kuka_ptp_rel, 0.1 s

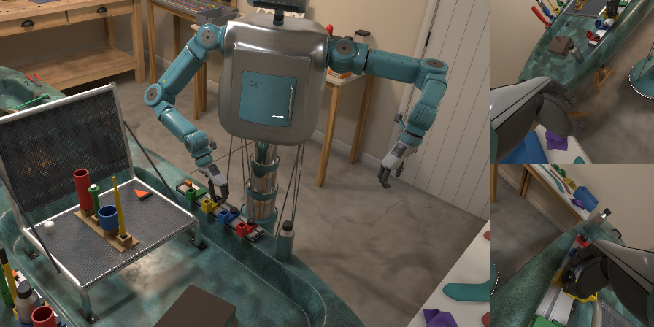R joints 22 39 -55 105 43 -48 -9, 358 -109 29, 0 0 -100, 53 85 0, 18, tips 8 29 123, 24 60 125, 7 64 126. L joints 54 88 -58 104 96 -68 -26, 364 459 247, -24 20 -95, -73 61 31, 40, tips 15 -19 124, 24 -74 125, 6 -74 126. Torso joints 468. Base. Camera 1637 217 1066, -82 -15 -55, -22 97 6

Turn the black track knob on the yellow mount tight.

R: PTP_REL {A1 -2.80, A2 -1.55, A3 2.21, A4 1.31, A5 -6.31, A6 -1.98, A7 6.69}
R: GRIP(2.6)
R: SET_thumb({thumb_x 1.2, thumb_y 0.3, thumb_z 0.2})
L: GRIP(39.7)
